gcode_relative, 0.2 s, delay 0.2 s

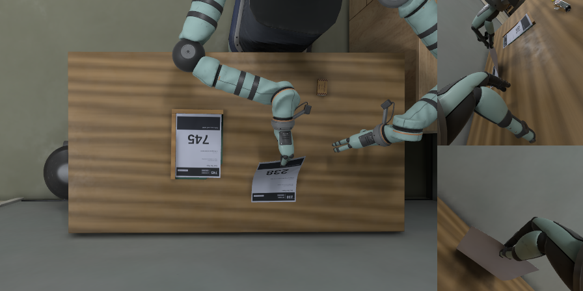R 657 25 128, 57 11 -82, 80 16 58, 0, tips 13 33 106, 14 42 105, 6 37 60. L 557 223 88, 1 -1 -100, -57 82 -1, 81, tips 13 11 103, 18 -88 105, 3 -89 105. Base. Camera 640 -199 1313, 0 2 -100, -17 99 2

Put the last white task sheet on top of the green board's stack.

T1 G91 G1 X7.7 Y-15.5 Z37.7 A0.0 B0.0 C0.0 S0.2
T2 G91 G1 X0.0 Y0.0 Z0.0 A0.0 B0.0 C0.0 S80.2
